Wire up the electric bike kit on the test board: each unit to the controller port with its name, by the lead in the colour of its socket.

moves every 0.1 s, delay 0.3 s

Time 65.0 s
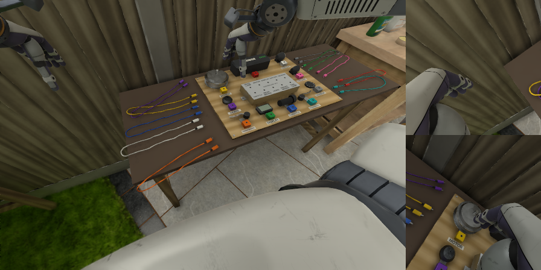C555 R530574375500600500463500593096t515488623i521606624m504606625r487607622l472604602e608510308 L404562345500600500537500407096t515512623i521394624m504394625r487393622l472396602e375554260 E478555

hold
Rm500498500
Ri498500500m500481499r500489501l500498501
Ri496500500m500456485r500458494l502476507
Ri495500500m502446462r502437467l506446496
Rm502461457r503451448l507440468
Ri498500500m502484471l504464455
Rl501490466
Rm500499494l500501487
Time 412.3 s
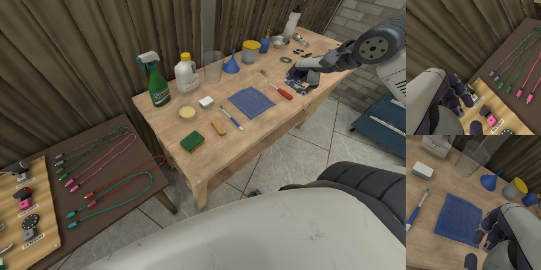C555 R579585355500600500463500593006t518532606i518562608m507544574r490540566l478539559e634569272 L361585267500600500537500407010t517471607i518435608m506457574r490460566l479460559e379585179 E478555

E539494
E571490
E603485
E629482
E648479
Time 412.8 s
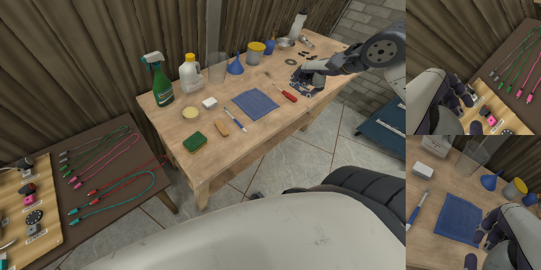C555 R586585350500600500468500595006t518532606i518562608m507544574r490540566l478539559e636569265 L363585274500600500532500405010t517471607i518435608m506457574r490460566l479460559e377585185 E481555

E657478
E657477
E647479
E627482
E599486
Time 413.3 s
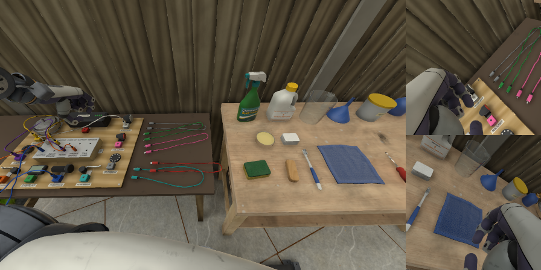C549 R641587273500600500532500595006t518532606i518562608m507544574r490540566l478539559e628571174 L419587349500600500467500406010t517471607i518435608m506457574r490460566l479460559e375587271 E519549

E565491
hold
hold
hold
hold
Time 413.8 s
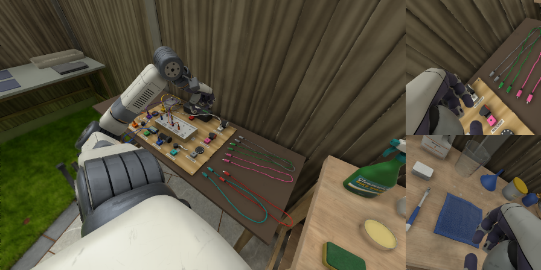C544 R639589180500600500583500556006t518532606i518562608m507544574r490540566l478539559e569573109 L507588374500600500417500444010t517471607i518435608m506457574r490460566l479460559e424589338 E556544

hold
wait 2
R500497500 L500497500
R500491500e501490500 L500491500e500490500
R501482501e501482500 L500482501e500482500
R500475500e501476500 L500475500e501475501
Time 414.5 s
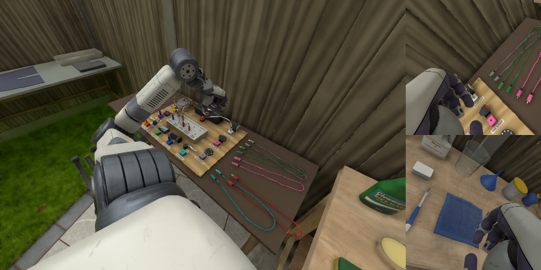C544 R636589173500600500585500552006t518532606i518562608m507544574r490540566l478539559e563573106 L514589374500600500414500448010t517471607i518435608m506457574r490460566l479460559e430589342 E558543

R500473500e502476500 L500473500e501475502
R500475500e501477500 L500475500e501476501
R500477500e500477500 L500477500e500477500
R500481500e498478500 L500481500e499479499
R500487500e497482499 L500487500e499484497
